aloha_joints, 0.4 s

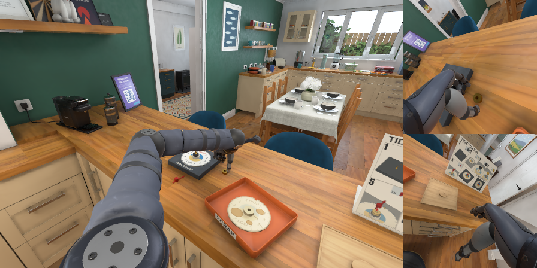R joints 116 29 -82 135 85 -98 105, 368 -50 243, 0 0 -100, 100 0 0, 96, tips 15 -12 123, 21 106 124, 4 106 125, -13 107 122, -28 104 102. L joints 83 74 -93 78 52 -75 87, 530 628 43, 0 0 -100, -27 -96 0, 34, tips 15 -13 124, 15 -81 125, 7 -43 74, -10 -40 66, -21 -39 60. Torso joints 742. Camera 95 80 549, 44 78 -45, 87 -49 0
[1.445, 1.286, -1.621, 1.368, 0.910, -1.317, 1.522, 0.36, 0.015, -0.013, 0.124, 0.015, -0.081, 0.125, 0.007, -0.043, 0.074, -0.010, -0.040, 0.066, -0.021, -0.039, 0.060, 2.023, 0.503, -1.438, 2.352, 1.477, -1.717, 1.831, 1.00, 0.015, -0.012, 0.123, 0.021, 0.106, 0.124, 0.004, 0.106, 0.125, -0.013, 0.107, 0.122, -0.028, 0.104, 0.102, 0.742]

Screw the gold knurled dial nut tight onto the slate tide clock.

[1.406, 1.277, -1.628, 1.354, 0.902, -1.278, 1.547, 0.24, 0.015, -0.020, 0.124, 0.015, -0.072, 0.125, 0.007, -0.043, 0.074, -0.010, -0.040, 0.066, -0.021, -0.039, 0.060, 2.023, 0.503, -1.438, 2.352, 1.477, -1.717, 1.831, 1.00, 0.015, -0.012, 0.123, 0.021, 0.106, 0.124, 0.004, 0.106, 0.125, -0.013, 0.107, 0.122, -0.028, 0.104, 0.102, 0.742]
